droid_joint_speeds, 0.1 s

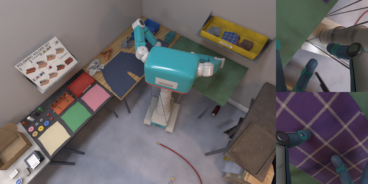R joints 52 35 -83 93 58 -70 91, 380 -151 816, 0 0 -100, 95 -30 0, 48, tips 0 -31 123, 96 0 108, 0 31 123, -96 0 108. L joints 91 47 -123 123 -93 17 -28, 285 112 949, -17 -46 -87, -31 -82 49, 25, tips 0 19 123, 90 0 114, 0 -19 123, -95 0 110. Torso joints 578. Base. Camera -792 -85 2350, 40 22 -89, 35 -93 -8

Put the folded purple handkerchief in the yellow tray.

[-0.02, -0.01, -0.01, -0.02, -0.02, 0.02, 0.00, 0.62, 0.000, 0.000, 0.000, 0.000, 0.000, 0.000, 0.000, 0.000, 0.000, 0.000, 0.000, 0.000, 0.00, 0.00, 0.00, 0.00, 0.00, 0.00, 0.00, 0.80, 0.000, 0.000, 0.000, 0.000, 0.000, 0.000, 0.000, 0.000, 0.000, 0.000, 0.000, 0.000, 0.000, 0.000, 0.000, 0.00]
